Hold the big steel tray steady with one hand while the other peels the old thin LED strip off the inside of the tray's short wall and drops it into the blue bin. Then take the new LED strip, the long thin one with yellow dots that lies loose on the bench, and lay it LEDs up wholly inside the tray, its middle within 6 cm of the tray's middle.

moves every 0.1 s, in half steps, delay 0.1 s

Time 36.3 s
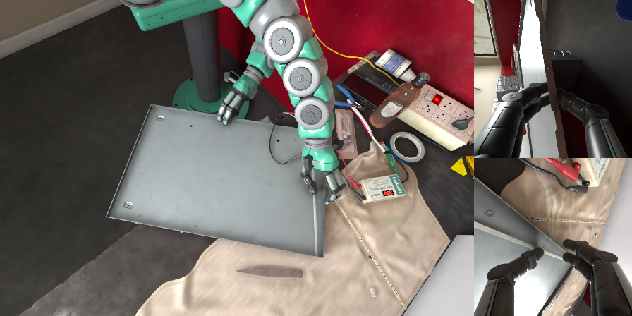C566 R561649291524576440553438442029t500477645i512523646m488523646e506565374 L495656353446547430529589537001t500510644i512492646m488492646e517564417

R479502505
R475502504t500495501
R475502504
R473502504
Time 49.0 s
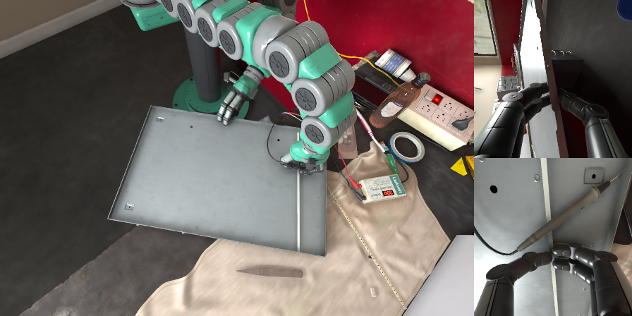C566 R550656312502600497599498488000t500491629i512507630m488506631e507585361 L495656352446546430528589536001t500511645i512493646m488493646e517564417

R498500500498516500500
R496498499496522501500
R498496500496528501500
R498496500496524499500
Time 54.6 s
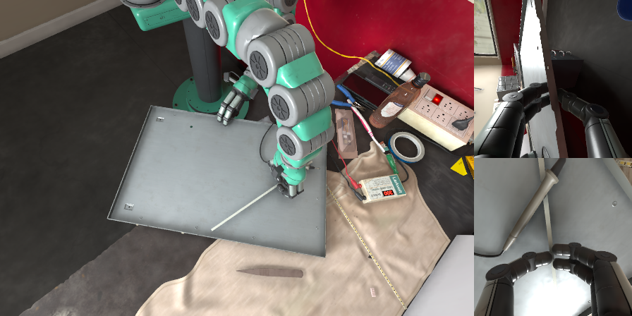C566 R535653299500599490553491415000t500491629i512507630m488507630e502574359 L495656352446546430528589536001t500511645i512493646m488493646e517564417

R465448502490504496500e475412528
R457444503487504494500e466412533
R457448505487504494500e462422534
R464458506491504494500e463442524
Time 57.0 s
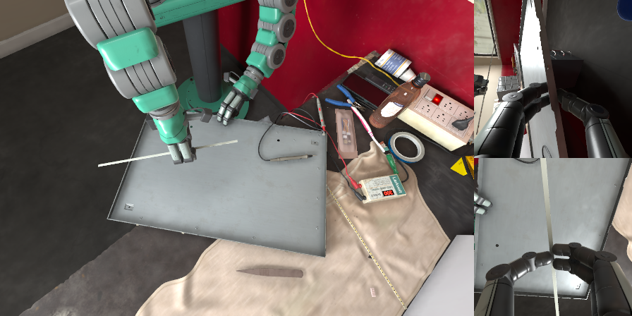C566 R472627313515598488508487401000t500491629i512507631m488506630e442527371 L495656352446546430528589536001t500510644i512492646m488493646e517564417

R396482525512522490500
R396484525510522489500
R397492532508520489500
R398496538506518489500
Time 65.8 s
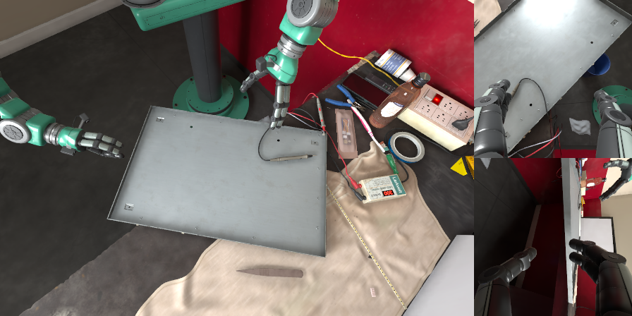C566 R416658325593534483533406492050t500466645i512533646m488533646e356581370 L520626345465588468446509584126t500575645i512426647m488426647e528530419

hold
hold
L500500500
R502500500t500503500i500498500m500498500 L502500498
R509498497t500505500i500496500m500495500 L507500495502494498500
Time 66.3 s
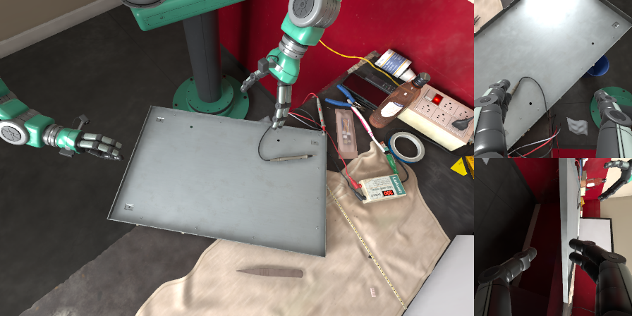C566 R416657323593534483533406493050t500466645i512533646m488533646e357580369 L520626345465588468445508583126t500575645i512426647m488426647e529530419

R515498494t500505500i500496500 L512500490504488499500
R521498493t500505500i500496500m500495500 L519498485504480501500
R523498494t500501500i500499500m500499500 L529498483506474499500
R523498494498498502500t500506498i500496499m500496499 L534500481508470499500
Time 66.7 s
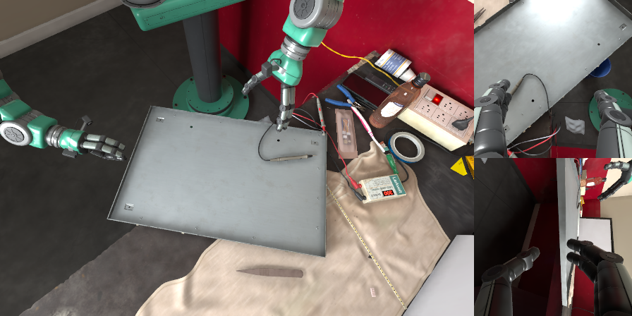C566 R419657322593534483533406493041t500471645i512529646m488529646e359580369 L523626343468589468438506578126t500575645i512426647m488426647e530531418

R521498493t500501500i500500501m500499500 L534502479508470499500
R521500493t500506499i500496500m500496500 L534500477508470499500
R523500494t500499501i500499501m500500501 L535498475508468499500
R523498494i500499500 L534500477508468499500
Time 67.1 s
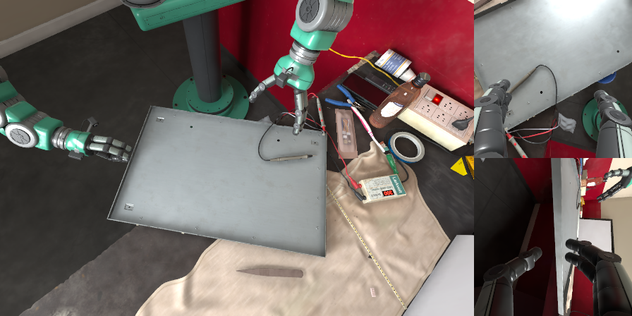C566 R424656321592534483534406495036t500474645i512527646m488526646e362579367 L529626339475591468424502565126t500575645i512426647m488426647e533533416

R521498493 L532500477508470499500
R519500495 L534500479508468499500
R515500496500498500500t500503500i500497500m500497500 L534502477506468499500
R508500499t500505500i500495500m500495500 L535500473502468498500
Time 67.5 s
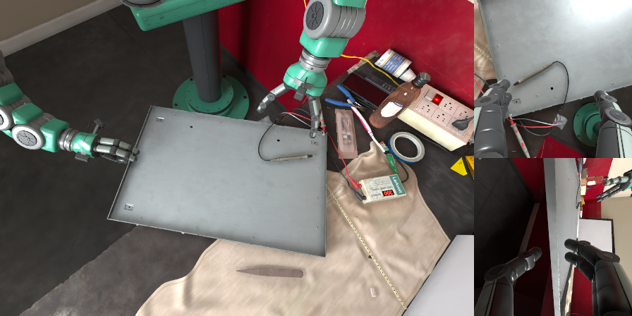C566 R429656319592534483534406495035t500473645i512526647m488526647e365579366 L538626334484594470409498542126t500575645i512426647m488426647e539535412

Rt500505500i500495500m500495500 L535502473502468498500
Rt500505500i500495500m500495500 L531504471498468498500
Rt500505500i500495500m500494500 L530506468494468499500
Rt500505500i500495500m500495500 L527506470492468499500
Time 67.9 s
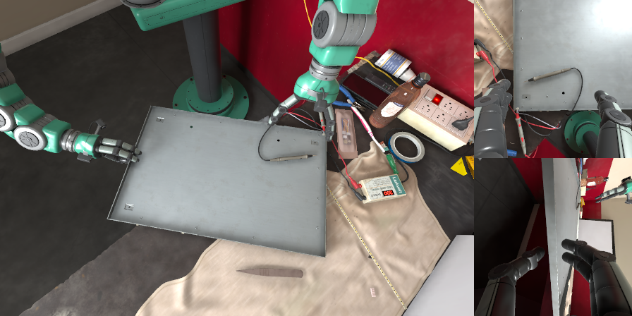C566 R430656319593534484534406495025t500479645i512521647m488521647e366579365 L546626328493595469402499519126t500575645i512426647m488426647e542539408

Rt500505500i500495500m500494500 L528506468490470498500
Rt500505500i500495500m500494500 L528508468488470498500
Rt500505500i500495500m500494500 L527512470490470498500
Rt500505500i500495500m500494500 L525510474490472496500
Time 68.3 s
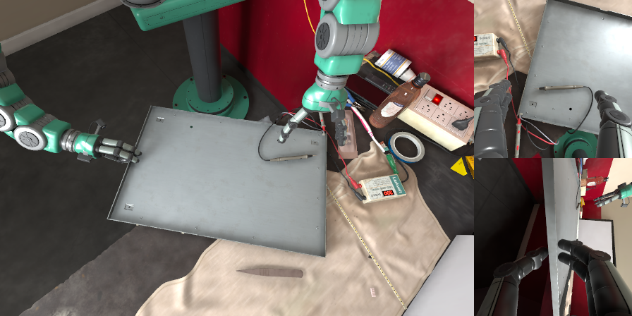C566 R430656319593534484534406495012t500485645i512515647m488514647e366579365 L552627320501593463400499495126t500575645i512426647m488426647e543542406

Rt500505500i500495500m500494500 L520508475490474496500
Rt500499500i500495500m500494500 L513504480492482497500
Ri500495500m500495500 L510504488494488499500
Rt500502499i500497500m500498499
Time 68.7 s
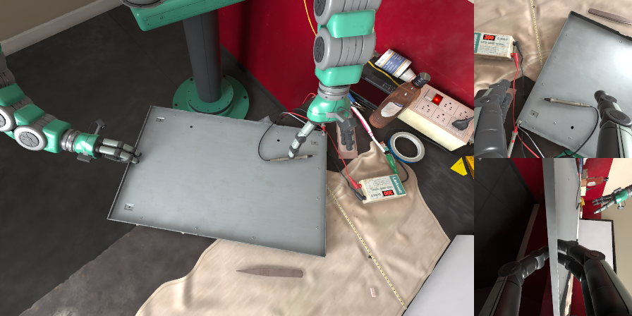C566 R430656319593534484534406495003t500489646i512510647m488508647e366579365 L557629315509591459402500478126t500575645i512426647m488426647e542545403

Rt500509497i500497498m500496498
Rt500514494i500494496m500492496 L500500500500500498500
Rt500517492i500490494m500488494
Rt500515493i500490496
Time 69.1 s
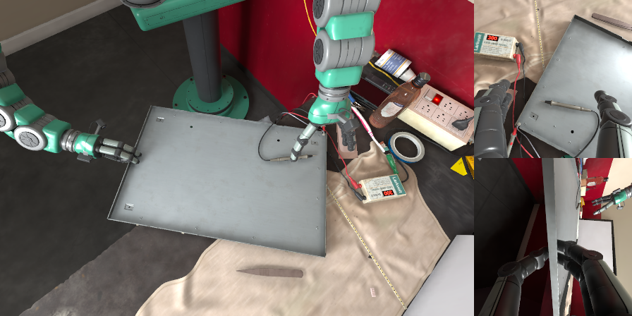C566 R430656319593534484534406495000t500489645i512507646m488507647e366579365 L558629314511590458403500474126t500575645i512426647m488426647e542545403

Ri500491496
hold
R498502500
R492502501
R486502502
R477502502
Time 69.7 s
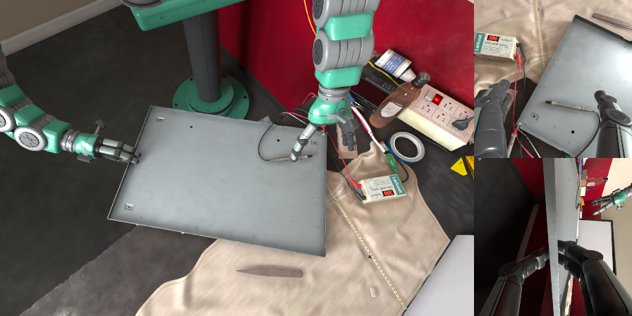C566 R430656319593534484534406495000t500490645i512506646m488507647e366579365 L558629314512590458403500474126t500575645i512426647m488426647e542545403

R473502504
R471500503
R475500504
R482500501
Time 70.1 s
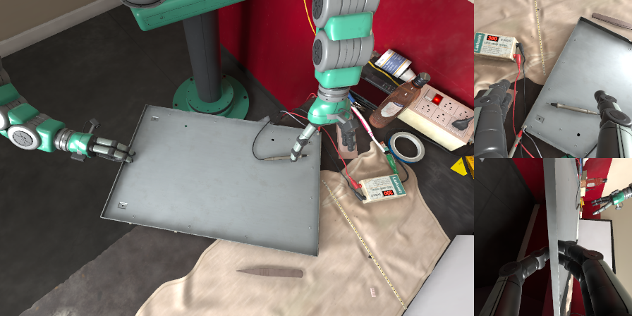C566 R425656320593534484534406495000t500491645i512507646m488507647e363580366 L558629314512590458403500474126t500575645i512426647m488426647e542545403

R486500500
hold
hold
hold
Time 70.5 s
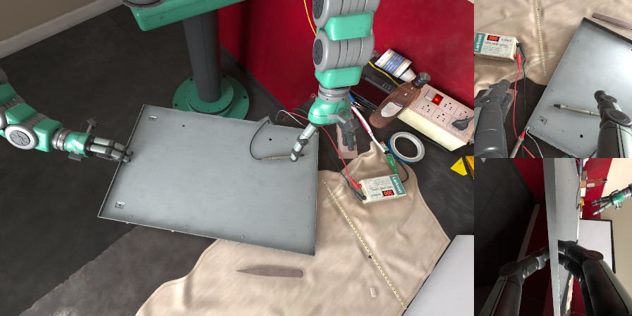C566 R424656321593534484534406495000t500490645i512507646m488507647e362580366 L558629314512590458403500474126t500575645i512426647m488426647e542545403

hold
hold
R491498507500502500500
R490498512500504500500
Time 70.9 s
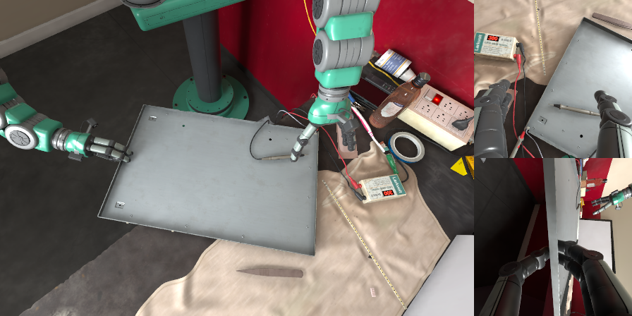C566 R424656321593534484534406495000t500490645i512507646m488507647e362580366 L558629314512590458403500474126t500575645i512426647m488426647e542545403

R489500516500506502500
R491500517
R493500517500504500500
R493500517502504500500
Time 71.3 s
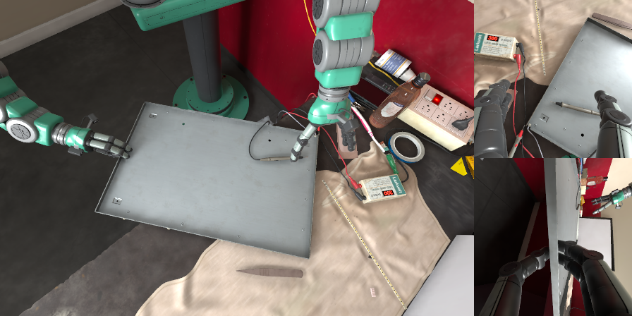C566 R423656324592534481534406494000t500490645i512507646m488507647e360579370 L558629314512590458403500474126t500575645i512426647m488426647e542545403

R493500519502504500500
R491500519500504500500
R491500517500504502500
R493500515500504502500
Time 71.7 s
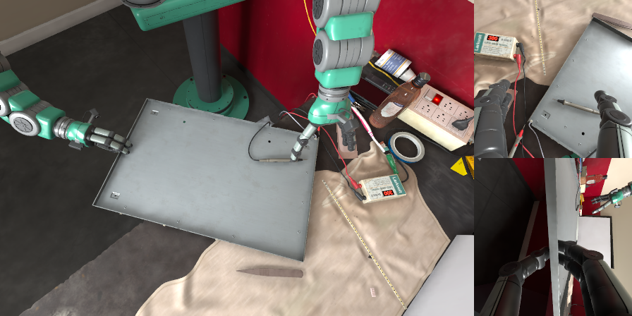C566 R422656328592534478533406493000t500490645i512507646m488507647e357578375 L558629314512590458403500474126t500575645i512426647m488426647e542545403

hold
hold
hold
hold
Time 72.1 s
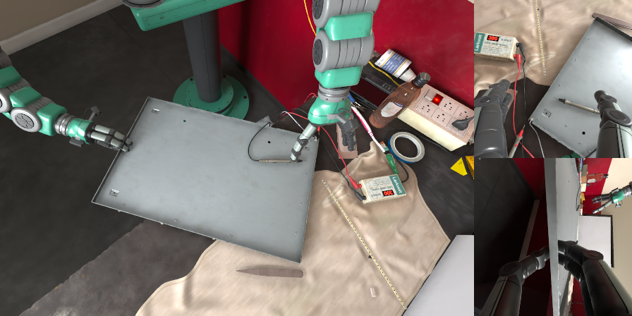C566 R422656329591534477533406492000t500490645i512507646m488507647e356578377 L558629314512590458403500474126t500575645i512426647m488426647e542545403

R488498502 L500504490494500501500
R481498505 L499512482486502500500
R479500505 L498516473478502498500
R481500503 L499520467474502498500
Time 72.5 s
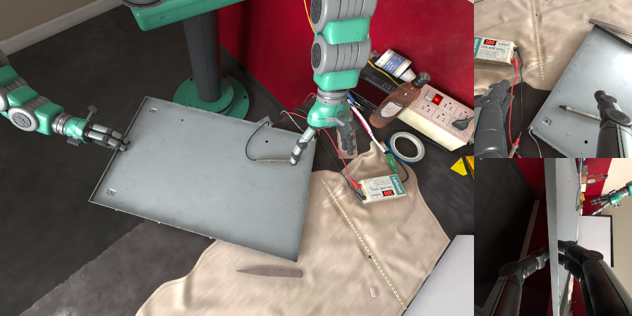C566 R420656330591534477533406492000t500490645i512507646m488507646e354578378 L558630312511588453403499475126t500575645i512426647m488426647e542546403

R481500503 L498520463472502497500
R481500505i500492497m500487494e486494500 L500522464470502497500
R483500505 L500522462470504497500
R481500505 L500522462470504495500
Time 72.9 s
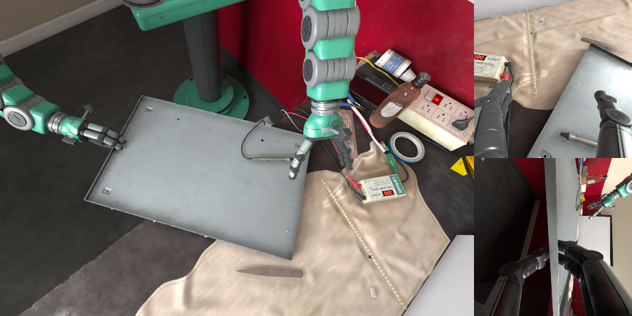C566 R416656331591534477533406492000t500490645i512507646m488507647e352578378 L557635303511575435403495478126t500575645i512426647m488426647e540552403

R479500505 L500522464470502495500
R481500505 L500524464470502497500
R483498503 L500526462468504499500
R483498503 L498526461468504499500
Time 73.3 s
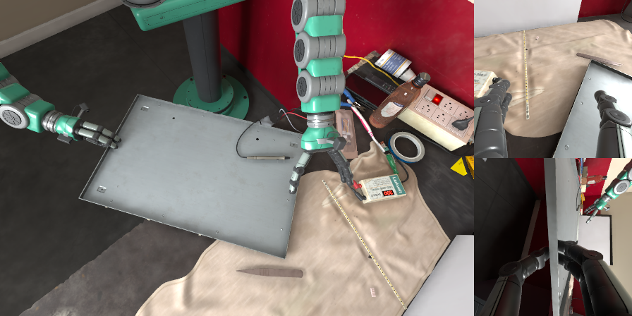C566 R412656332591534477533406492000t500490645i512507646m488506646e350578379 L558640294511560420402493481126t500575645i512426647m488426647e541562402

R483500505 L498522463470502497500
R485500506 L500522465472502497500
R485500506 L500518474478502498500
R485500504 L499510482482502499500
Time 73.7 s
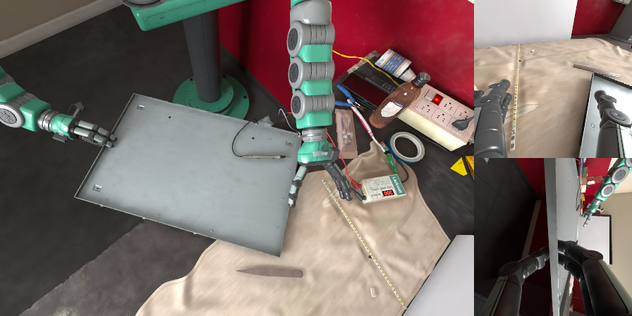C566 R409656332591534477533406493000t500490645i512507646m488506646e348578380 L558644286511543410402491484126t500575645i512426647m488426647e545576401

R489498502 L498506489
R496498501
hold
hold
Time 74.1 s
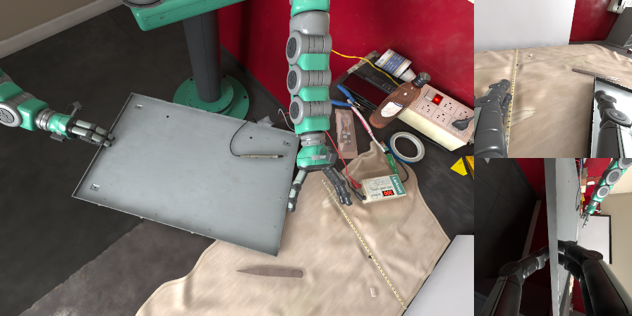C566 R408656333591534477533406493000t500490645i512506646m488506646e347578381 L557645284510538408401491486126t500575645i512426647m488426647e547582400

hold
hold
L500508500
L500516500
L500516500
